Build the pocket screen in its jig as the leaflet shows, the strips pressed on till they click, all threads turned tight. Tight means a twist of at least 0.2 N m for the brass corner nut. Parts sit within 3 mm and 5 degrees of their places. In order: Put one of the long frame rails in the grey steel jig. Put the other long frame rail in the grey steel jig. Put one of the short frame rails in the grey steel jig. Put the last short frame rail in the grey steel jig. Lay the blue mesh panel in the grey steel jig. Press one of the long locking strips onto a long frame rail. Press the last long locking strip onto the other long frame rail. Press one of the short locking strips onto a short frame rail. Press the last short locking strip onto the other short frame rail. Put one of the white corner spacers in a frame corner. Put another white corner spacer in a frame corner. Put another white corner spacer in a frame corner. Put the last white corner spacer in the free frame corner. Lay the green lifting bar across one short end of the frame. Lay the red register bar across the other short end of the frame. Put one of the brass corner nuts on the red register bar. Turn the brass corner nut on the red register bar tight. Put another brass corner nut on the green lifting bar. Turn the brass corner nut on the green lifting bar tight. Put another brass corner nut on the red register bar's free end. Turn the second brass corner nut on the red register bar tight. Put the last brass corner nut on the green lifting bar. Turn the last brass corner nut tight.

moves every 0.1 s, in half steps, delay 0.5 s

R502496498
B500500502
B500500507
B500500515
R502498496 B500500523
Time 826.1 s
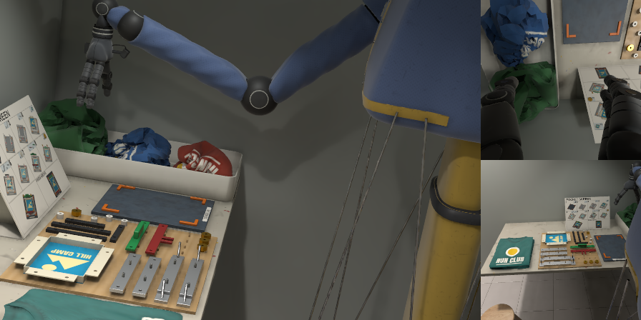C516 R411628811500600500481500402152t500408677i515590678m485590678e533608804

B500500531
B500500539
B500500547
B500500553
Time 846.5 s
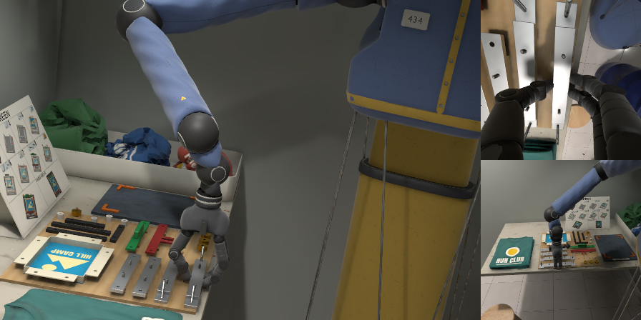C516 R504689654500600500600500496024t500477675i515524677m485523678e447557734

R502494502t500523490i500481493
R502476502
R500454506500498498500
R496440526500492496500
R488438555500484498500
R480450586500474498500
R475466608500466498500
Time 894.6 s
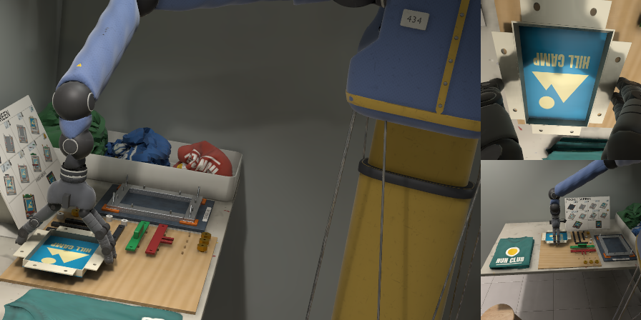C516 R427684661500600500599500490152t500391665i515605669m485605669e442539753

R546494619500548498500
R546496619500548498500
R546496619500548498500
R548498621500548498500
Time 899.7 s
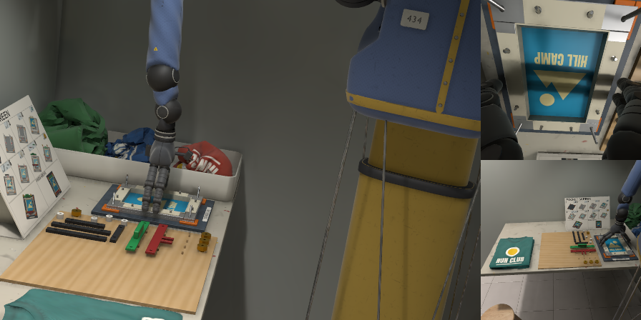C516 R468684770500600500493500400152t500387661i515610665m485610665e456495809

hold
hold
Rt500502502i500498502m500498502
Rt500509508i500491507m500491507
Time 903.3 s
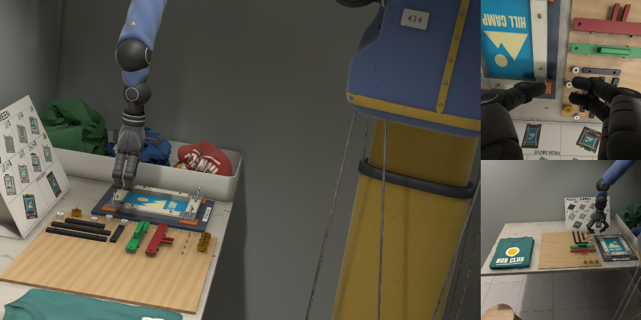C516 R447670735500600500493500400035t500468659i515525660m485524660e453500805

R473498454t500500499i500499500m500499500
R475496454500502500500t500501500i500501500m500501500
R473496454i500501500m500501500
R473498452
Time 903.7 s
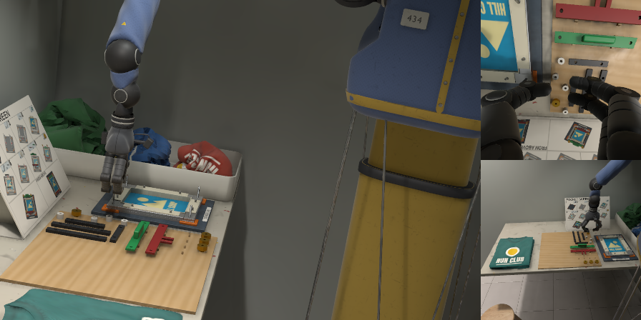C516 R441670725500600500493500400027t500474659i515523660m485523660e451505800

R475500454
R477502455500500502500
R479506459
R480508463
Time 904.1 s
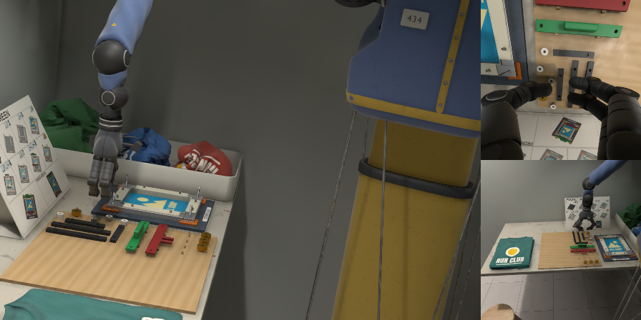C516 R435670715501600500492500400026t500475658i515523660m485523660e448510795

R484510469
R486512473
R489514479
R491516485
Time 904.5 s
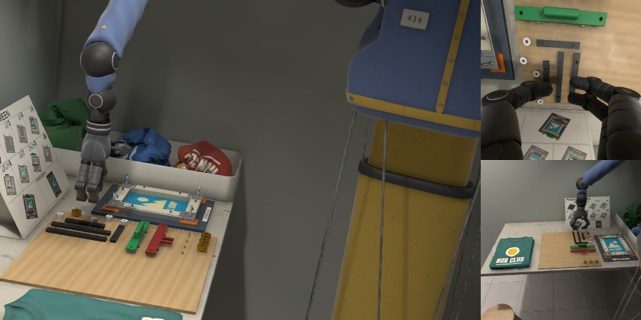C516 R429671706500600500492500400025t500475658i515523660m485523660e446516789

R497518490
R500516494
R502512498
R502508500
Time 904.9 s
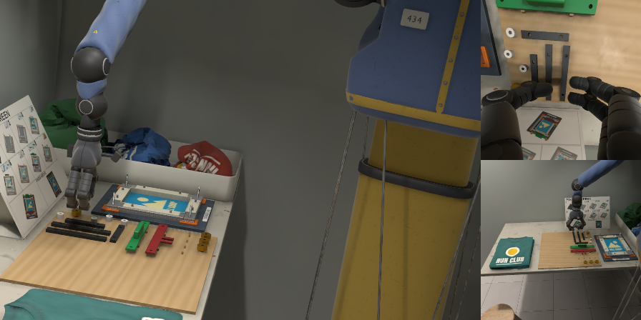C516 R426674700500600500492500400025t500475658i515523660m485523660e445521784

R504504502
R502500502
hold
hold
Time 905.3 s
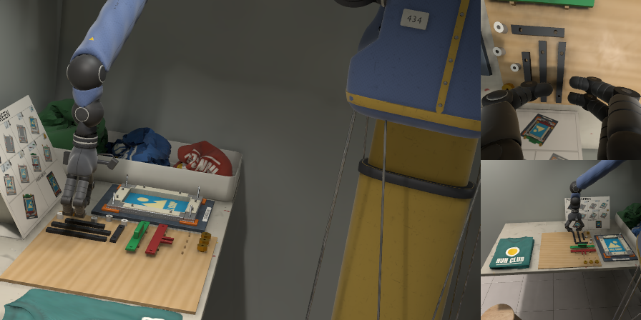C516 R425678698500600500492500400025t500475658i515523660m485523660e444524781

hold
hold
hold
R504494502
hold
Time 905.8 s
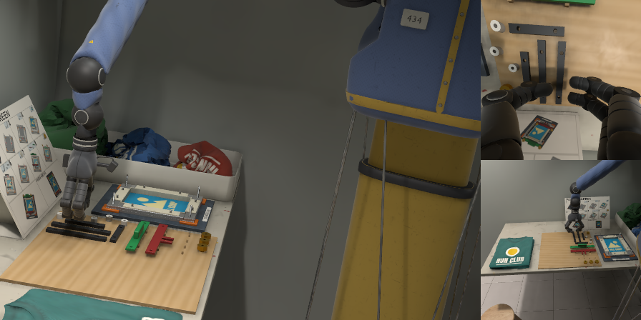C516 R425679698500600500492500400025t500475658i515523660m485523660e444524781

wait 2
R502512500t500502500i500499500m500499500
R500530498t500503499i500498499m500498499
R502544498t500501500i500499500m500499500
R502548498e496528470
R502542502
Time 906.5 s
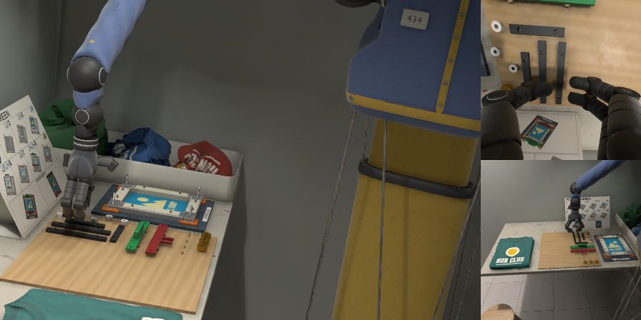C516 R425679698500600500492500400025t500475658i515523660m485523660e444524781

R502530500
R502514504
hold
hold
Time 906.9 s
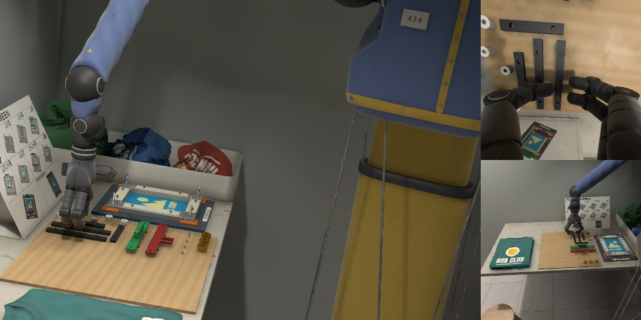C516 R425688698500600500492500400022t500477658i515522660m485522660e444529777

Rt500503500i500496500m500496500
Rt500504500i500495500m500495500
hold
Rt500504500i500495500m500495500
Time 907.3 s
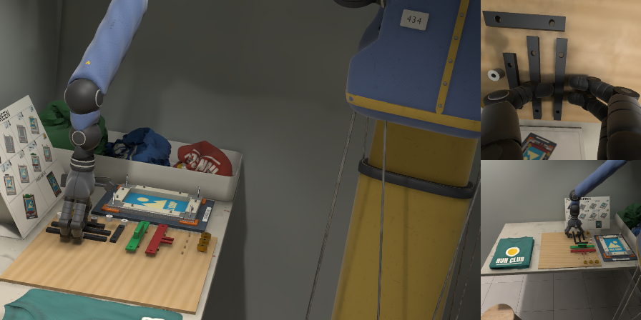C516 R425692698500600500492500400023t500477658i515522660m485522660e444531775

Ri500495500m500495500
Rt500503500m500495500
Rt500503500i500495500m500495500
Rt500499500i500499500m500495500
Rt500501499i500498499m500498499
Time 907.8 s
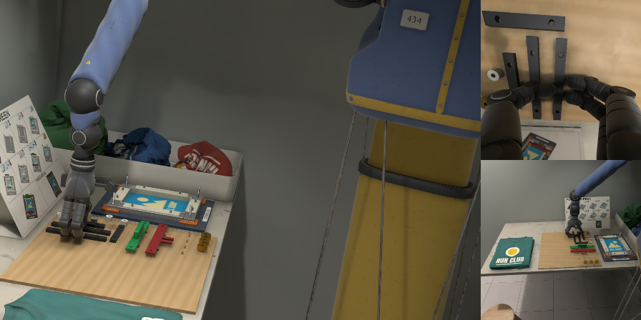C516 R425692698500600500492500400014t500480658i515517660m485517660e444531775

Rt500505497i500497498m500497498
Rt500508495i500495497m500496496
Rm500496497
R502498500500498500500t500508496i500494497m500494497
hold
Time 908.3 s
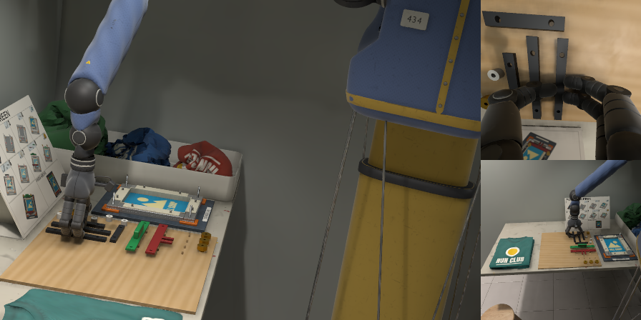C516 R425692698500600500492500400009t500481659i515513660m485513661e444531775

hold
R504474502498500500500
R507452508496494500500
R514434529494474500500
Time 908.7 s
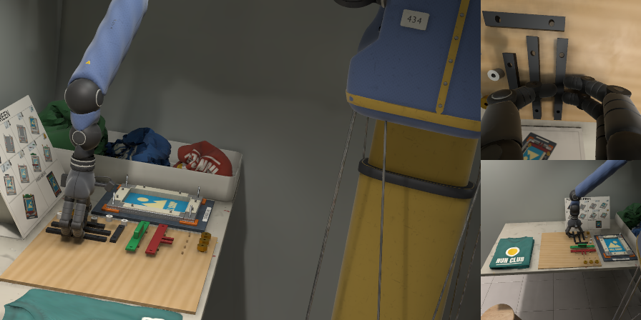C516 R425692698500600500493500400009t500482658i515513660m485513660e444531775

R525432552494452500500
R537442578496430500500
R546460593500414500500
R549478599500408498500
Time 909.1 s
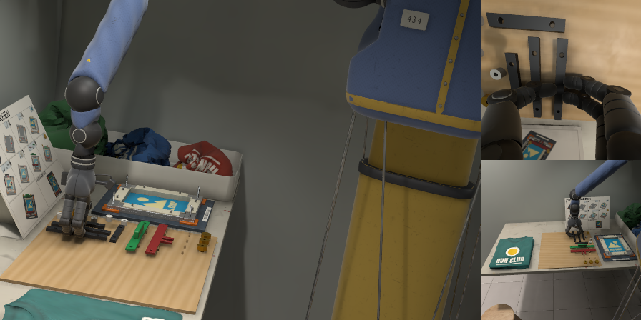C516 R425688698500600499494499400008t500482659i515513660m485513660e444528778

R547488599500406498500
R547494601500406498500
R549496601500406500500
R551496599500406500500
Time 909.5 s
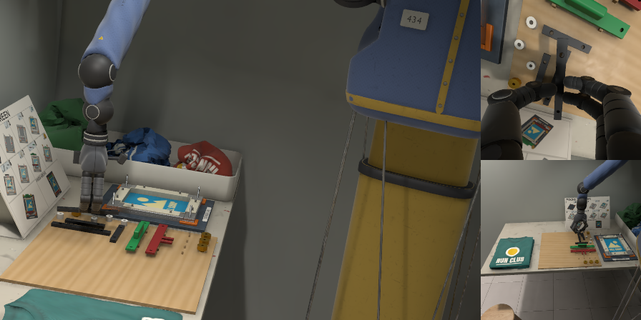C516 R432677712500600497540497408008t500482659i515513660m485513660e447514792

R551496599500406500500e516462529
R549496601500406500500e518464531
R549496599500406500500
R549498599500408498500
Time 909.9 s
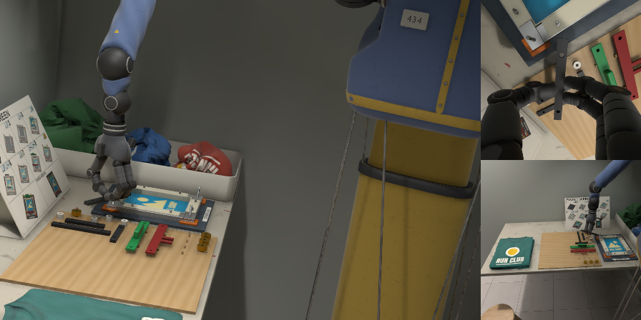C516 R441676733503600498589497454008t500482659i515513660m485513660e451503801

R546498595500408498500
R546498595500410500500
R548496595500410500500
R548498593500412500500e509478507
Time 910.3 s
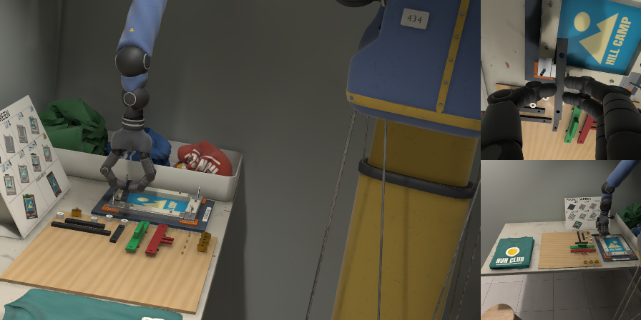C516 R451676753503600501598497520008t500482659i515513660m485513660e455494808

R546502591500414500500
R539508580498424500500
R532518566500436500500
R521528541500460500500
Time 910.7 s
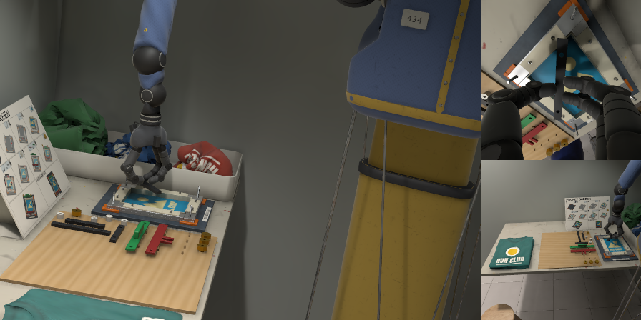C516 R460676773503600503566496575008t500482659i515513660m485513660e457486809

R511532519500480500500
R504522506
hold
hold
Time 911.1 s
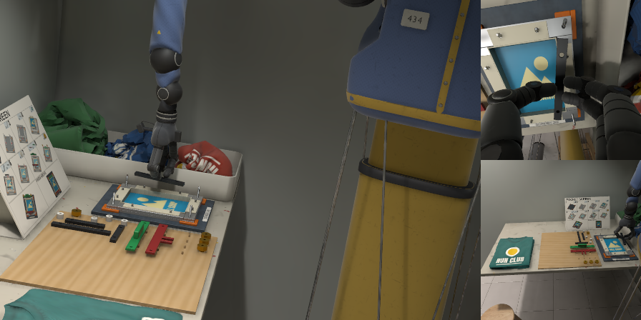C516 R468678790501600503516497599008t500482659i515513660m485513660e457484809

R504496500
Rt500509495i500495498
R502498500500500502500
R500500498500500504500
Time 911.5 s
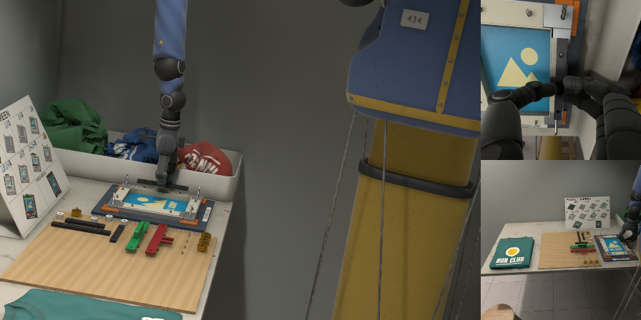C516 R469683793501600503507497600008t500482659i515513660m485513660e456489807

R500504498
R502508498
R502510500
R502510500
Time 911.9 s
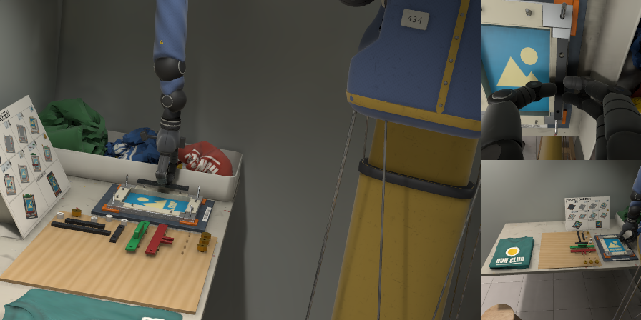C516 R470683793500600503508497600008t500482659i515513660m485513660e456489807

R502508500
R502504500
R502498500
hold
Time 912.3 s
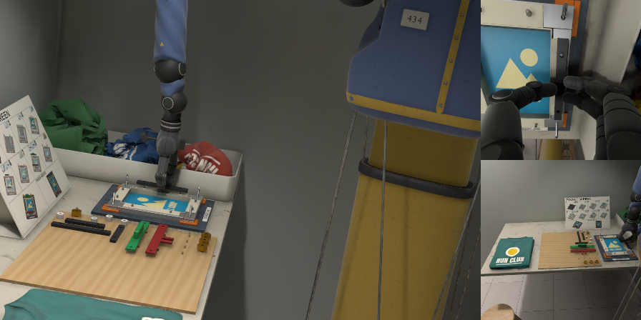C516 R469685792499600504508497600008t500482659i515513660m485513660e455491807

hold
hold
hold
hold
hold
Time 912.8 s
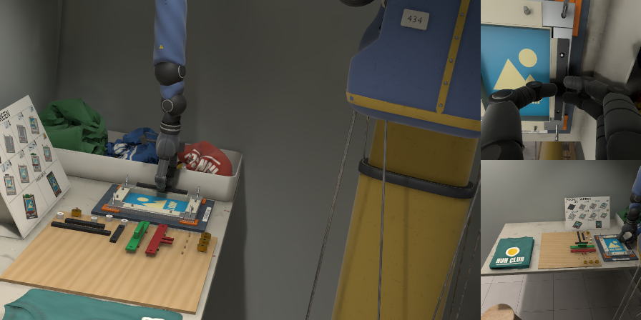C516 R469686792499600504508497600008t500483659i515514660m485514661e454492806

R502502500t500511494i500491496m500490495
R502506500t500513492i500489494m500488493
R502512500
R502516500
R502516500m500489494
R502516500
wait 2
R502506500
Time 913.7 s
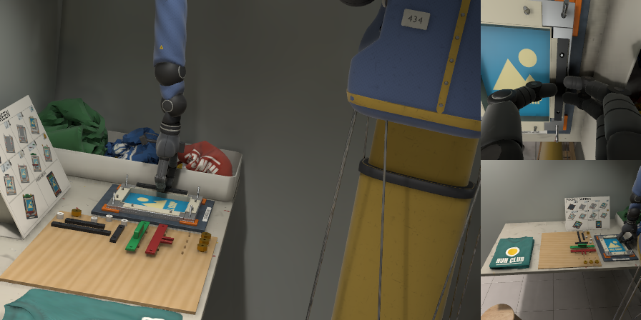C516 R469686792499600504508496600009t500482658i515514660m485514660e454492806

R502498500t500510495i500491496m500491496
R502494500506500500500t500503499i500497499m500497499
R502492498512500501500t500499500i500501500m500501500
R502492498t500498500i500502500m500502500
Rt500496499i500504499m500504499
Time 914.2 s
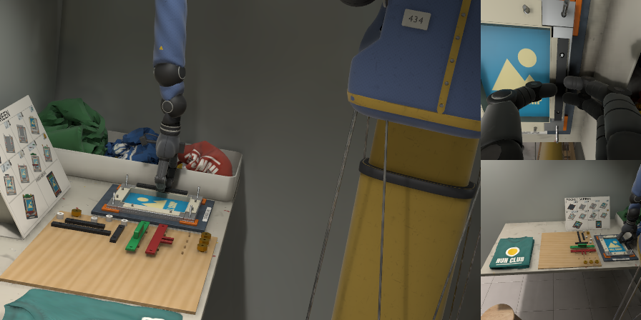C516 R469687792499600504508496600009t500482658i515514660m485514660e454493806

Rt500497500i500505500m500505500
Ri500505500m500505500
hold
hold
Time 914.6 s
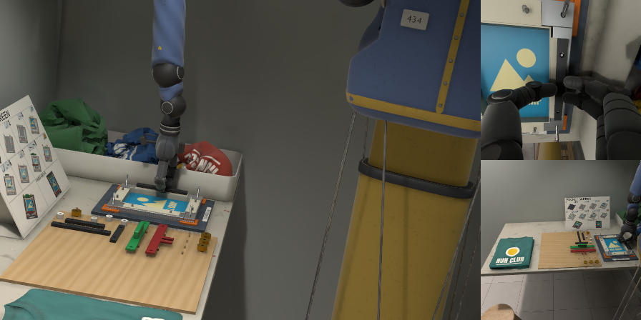C516 R469686792499600509508491599010t500482658i515514660m485514660e454493806

hold
R502500500
hold
R502498500
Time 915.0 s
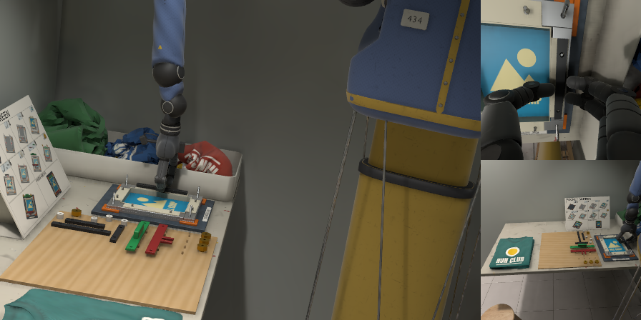C516 R469686792499600509508491599018t500479658i515520660m485520660e454493806

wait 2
R500480498
R497462492
R488458475498500498500
R477468449496500498500t500498500i500502500m500502500
R461480424494500498500
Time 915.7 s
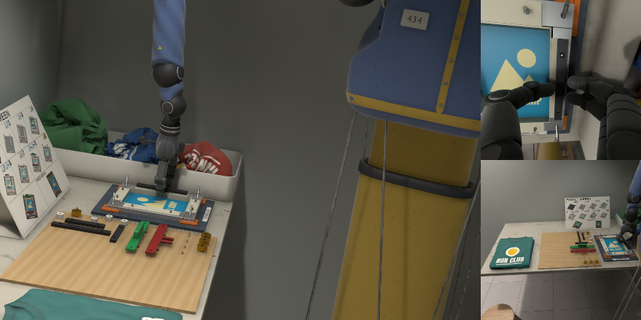C516 R469686792499600509508491599019t500479658i515520660m485520660e454493806

R452490403494500498500t500498501
R445496391e492536495
R442498388
R440498388
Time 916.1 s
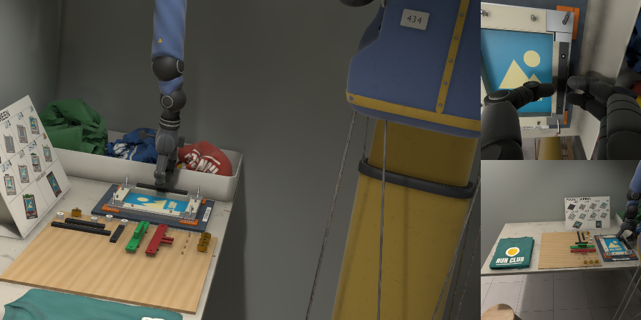C516 R467680789499600508508492599019t500479658i515520660m485520660e456487807

R444498385
R444496387
R444496387500500500500
R445498389
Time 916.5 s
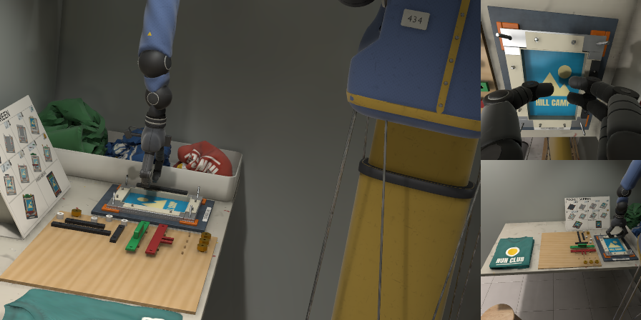C516 R457678768500600505508495600023t500477659i515522660m485522660e455491806

R443498390
R445500391
R449502397
R458510411
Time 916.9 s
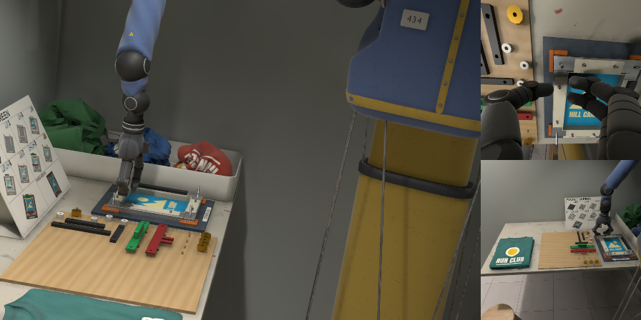C516 R444678745500600505508495600023t500477659i515522660m485522660e451502800

R465520430
R479528459
R491528481
R500516496
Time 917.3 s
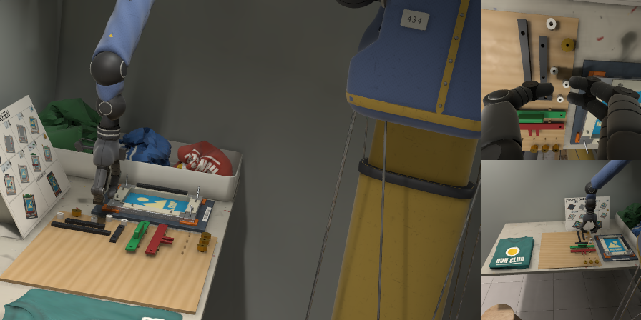C516 R432678722501600505508495600023t500477659i515522660m485522660e447515791

R504504502
hold
hold
R502496500
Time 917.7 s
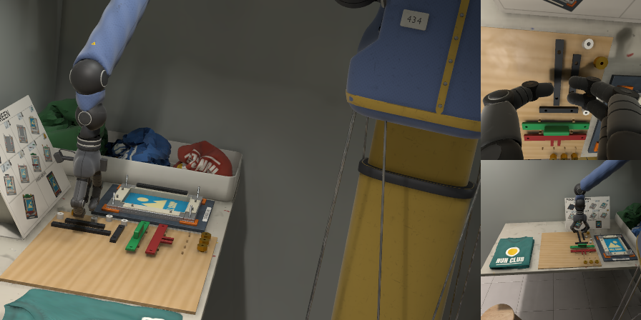C516 R425683709501600505508495600023t500477659i515522660m485522660e445525783

hold
R502496500
hold
hold
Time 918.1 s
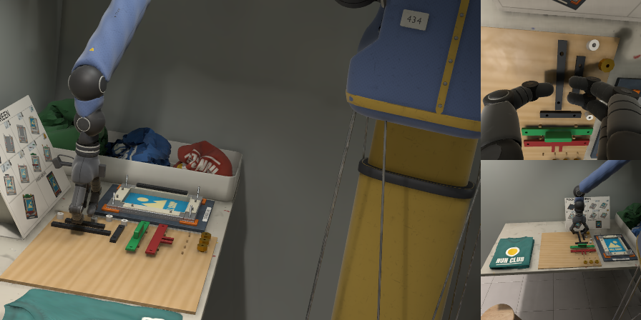C516 R426685709500600505508495600023t500477659i515522660m485522660e445526783

R502510500
R502526500500498500500
R504534500
R502528500e497518478
R502514502e497508484
Re500506494
hold
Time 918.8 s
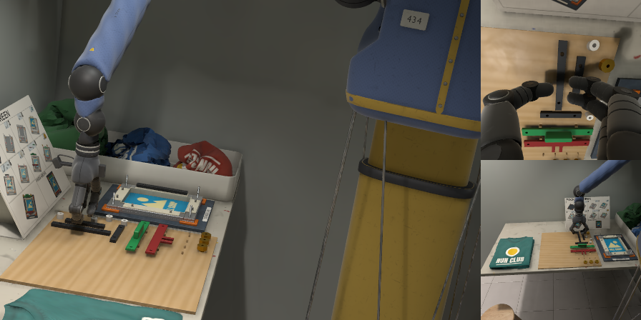C516 R425687709501600505508495600023t500477659i515522660m485522660e445527782

Rt500505500i500496500m500496500
Rt500506500i500495500m500495500
R502498500i500495500m500495500
Rt500504500i500495500m500495500
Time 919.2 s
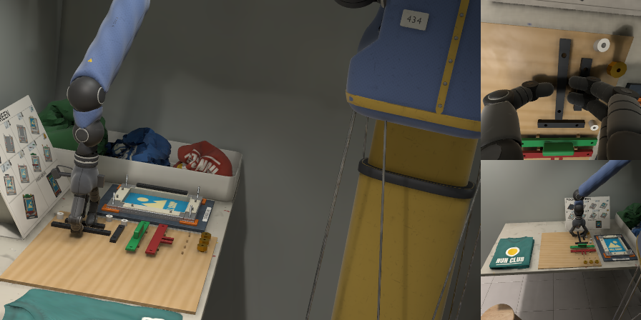C516 R425692709501600505507495600023t500477659i515522660m485522660e445529780

Rt500503500i500495500m500495500
Rt500503500i500495500m500495500
Rt500503500i500495500m500495500
Rt500501498i500499499m500499499
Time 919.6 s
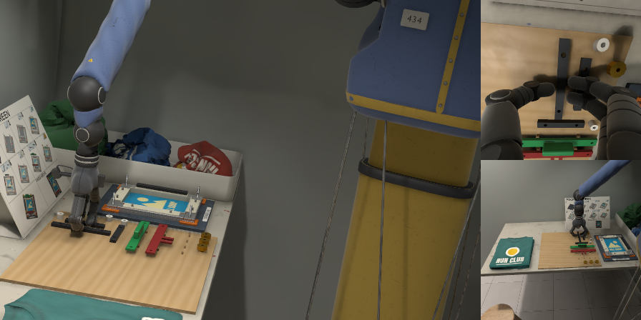C516 R425692709501600505507495600015t500481659i515519660m485519660e445529780

Rt500504496i500497497m500497497
Rt500507495i500495496m500495496
hold
Ri500494497m500494497
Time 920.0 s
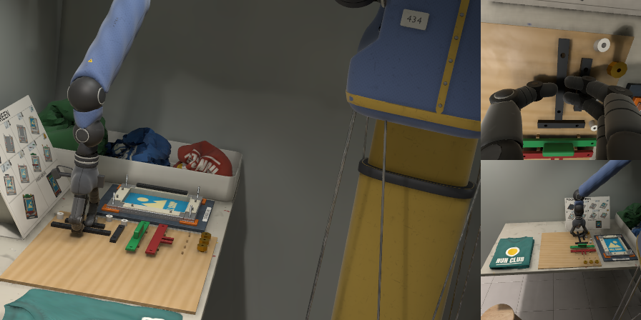C516 R425692709501600505507495600009t500483660i515515661m485515661e445529780

hold
hold
R504472502
R509448507
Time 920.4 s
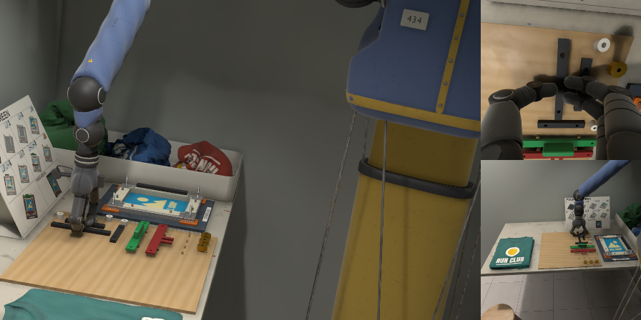C516 R425692709501600505507495600009t500483659i515515660m485515660e445529780

R524430524
R545430545
R569444570498500500500
R588462588496500500500
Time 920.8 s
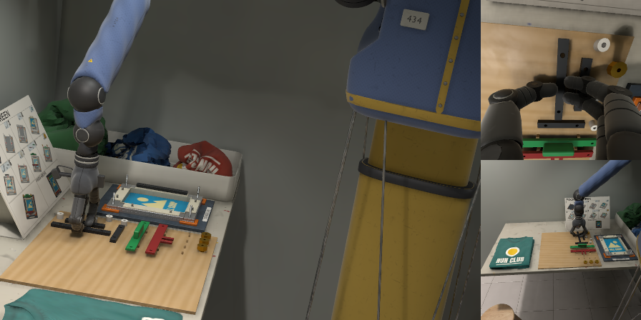C516 R426691709501600505507495600009t500483659i515514660m485514660e445528781

R597480598494502498500
R599490598
R597498596496500498500
R592502590
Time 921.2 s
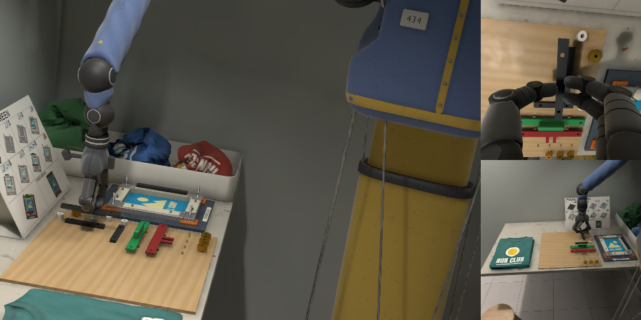C516 R434678717500600505507495600009t500483659i515514660m485514660e447516791

R577510577e511478521
R560518560
R536528536
R519532519
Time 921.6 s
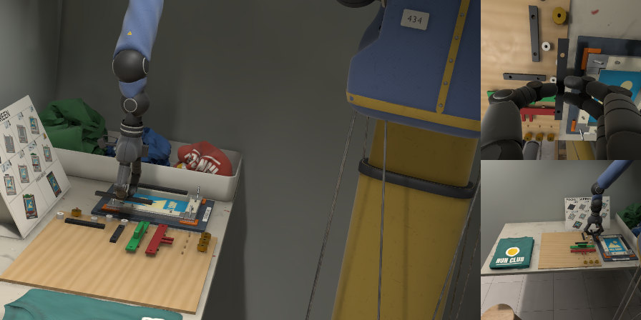C516 R453676737499600502507498600009t500483659i515514660m485514660e451501800

R506522504
hold
hold
hold
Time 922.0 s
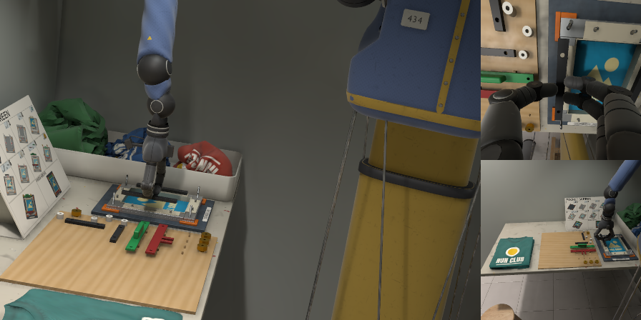C516 R466680750500600501507499600009t500483659i515514660m485514660e452499803

R502498502
R500500500500502500500
R498504500
R500506500
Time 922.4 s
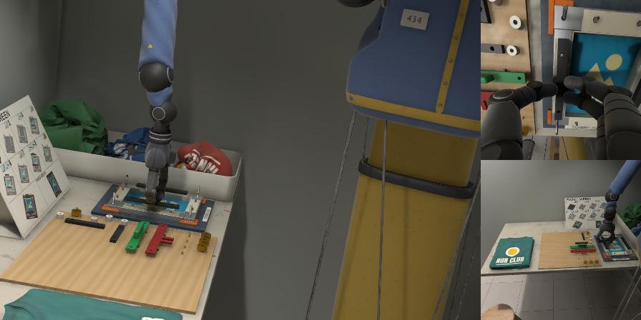C516 R466683750500600501507499600009t500483659i515514660m485514660e451501802

R502508500
R504508500
R504510500
R502496500
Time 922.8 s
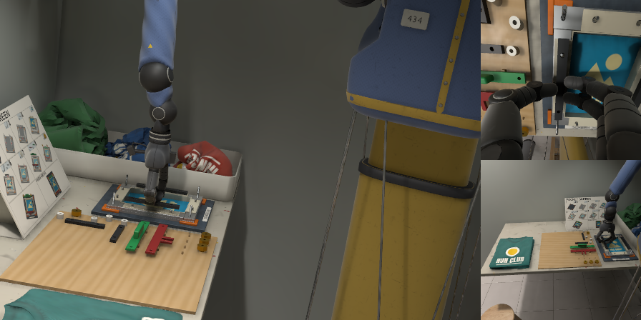C516 R466683750500600501508499600009t500483659i515514660m485514660e451501802

hold
hold
R504498500
hold
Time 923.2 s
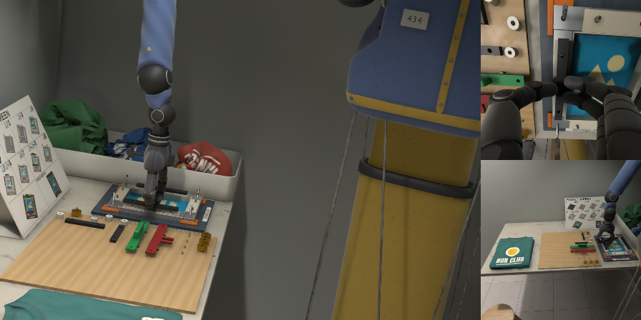C516 R466685750500600501508499600009t500483658i515514659m485514659e451502801

hold
R506498500
R508498499
R508498499
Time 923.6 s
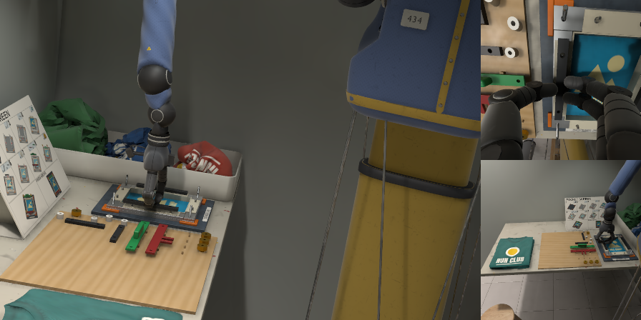C516 R465685750500600501508499600009t500483659i515514660m485514660e451502801

R504498502
hold
R502498504
R502498504
R500498504
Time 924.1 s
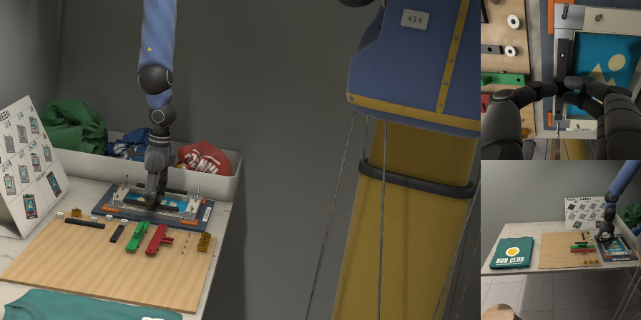C516 R466685750500600501508499600009t500483659i515514660m485514660e451503801

hold
R500498502
R500498500
R500498498
